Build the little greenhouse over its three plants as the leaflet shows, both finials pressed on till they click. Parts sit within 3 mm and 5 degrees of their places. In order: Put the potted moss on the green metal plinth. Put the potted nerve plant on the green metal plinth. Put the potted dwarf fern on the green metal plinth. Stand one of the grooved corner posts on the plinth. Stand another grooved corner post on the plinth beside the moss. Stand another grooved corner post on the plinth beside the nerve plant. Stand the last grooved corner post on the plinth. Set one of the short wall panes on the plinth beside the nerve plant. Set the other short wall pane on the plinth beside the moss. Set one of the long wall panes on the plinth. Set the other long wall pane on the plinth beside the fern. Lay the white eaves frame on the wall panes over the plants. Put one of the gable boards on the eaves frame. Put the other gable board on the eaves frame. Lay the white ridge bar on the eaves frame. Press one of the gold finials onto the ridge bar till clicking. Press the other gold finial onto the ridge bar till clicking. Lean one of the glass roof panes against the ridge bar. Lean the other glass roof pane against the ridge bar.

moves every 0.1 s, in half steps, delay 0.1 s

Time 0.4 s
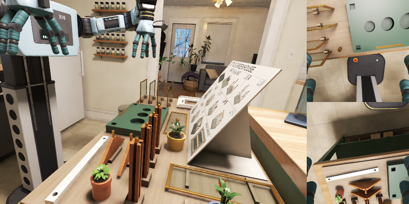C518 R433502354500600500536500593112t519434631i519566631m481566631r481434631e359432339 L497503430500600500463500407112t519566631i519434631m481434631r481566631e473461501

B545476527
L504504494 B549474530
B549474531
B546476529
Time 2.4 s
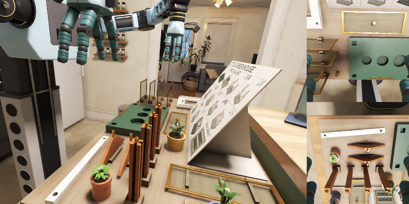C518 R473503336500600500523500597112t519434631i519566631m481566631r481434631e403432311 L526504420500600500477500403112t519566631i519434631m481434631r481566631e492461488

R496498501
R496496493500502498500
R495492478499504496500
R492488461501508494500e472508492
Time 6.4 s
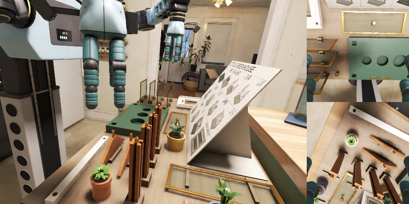C518 R484515316500600500471500596112t519434631i519566631m481566631r481434631e410466298 L526504420500600500477500403112t519566631i519434631m481434631r481566631e492461488

hold
R498500502t500501500i500499500m500499500r500501500 L497500507500498500500t500499500i500501500m500501500r500499500
R496516499t500505500i500495500m500495500r500505500 L488506523500482502500t500495500i500505500m500505500r500495500
R493534495t500511500i500489500m500489500r500511500 L476514544501464504500t500489500i500511500m500511500r500489500
R490548492t500512500i500489500m500489500r500511500 L468522562499448506500t500488500i500512500m500512500r500488500
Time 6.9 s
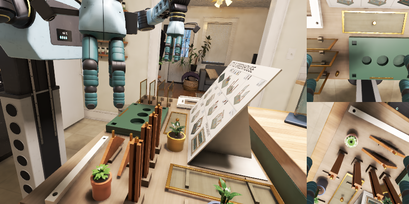C518 R484516316500600500471500596112t519436631i519564631m481564631r481436631e410467297 L526504421500600500479500402112t519564631i519435631m481435631r481565631e492461489

R488554490t500503501i500495501m500495501r500505501 L462526573499440506500t500489500i500511500m500511500r500489500
R489556488t500512502i500480502m500480502r500520502 L461528578500438508500t500489500i500511500m500511500r500489500
R489558488t500509499i500492499m500492499r500508499 L461528578500436508500t500498500i500504500m500504500r500496500
R492558489i500493499m500493499r500507499 L461528576500436508500t500488500i500518500m500518500r500482500
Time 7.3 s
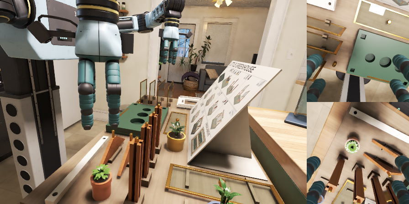C518 R483525314500600501471499596082t519450633i519548633m481548633r481452633e408470297 L520508433496600499514500401081t519548631i519451631m481451631r481550631e489464504

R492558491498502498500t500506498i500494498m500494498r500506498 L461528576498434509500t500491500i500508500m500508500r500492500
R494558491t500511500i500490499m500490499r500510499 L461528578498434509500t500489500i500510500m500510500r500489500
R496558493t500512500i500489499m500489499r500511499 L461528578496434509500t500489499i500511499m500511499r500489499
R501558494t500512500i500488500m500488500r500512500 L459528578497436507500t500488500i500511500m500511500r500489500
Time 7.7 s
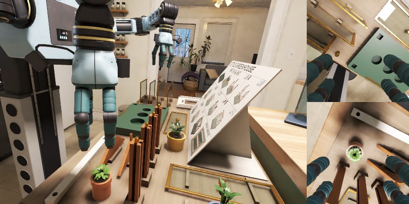C518 R482535312500600500472500596061t519461631i519539631m481539631r481461631e407472297 L514513444493600496548499412060t519537631i519461632m481461632r481538632e482467517

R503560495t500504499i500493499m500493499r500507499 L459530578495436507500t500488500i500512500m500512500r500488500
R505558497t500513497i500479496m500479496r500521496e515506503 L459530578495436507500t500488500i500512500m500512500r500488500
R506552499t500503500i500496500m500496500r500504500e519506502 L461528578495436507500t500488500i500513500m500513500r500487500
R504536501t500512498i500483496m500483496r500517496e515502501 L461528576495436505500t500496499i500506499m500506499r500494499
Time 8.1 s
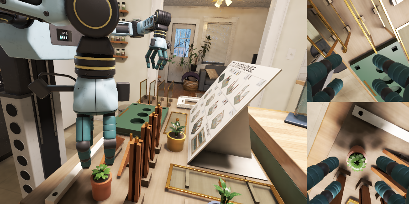C518 R483544312500600500472500596041t519471630i519528630m481528630r481472630e409473297 L508517455493599491573499432034t519524631i519474631m481474631r481526631e475470527

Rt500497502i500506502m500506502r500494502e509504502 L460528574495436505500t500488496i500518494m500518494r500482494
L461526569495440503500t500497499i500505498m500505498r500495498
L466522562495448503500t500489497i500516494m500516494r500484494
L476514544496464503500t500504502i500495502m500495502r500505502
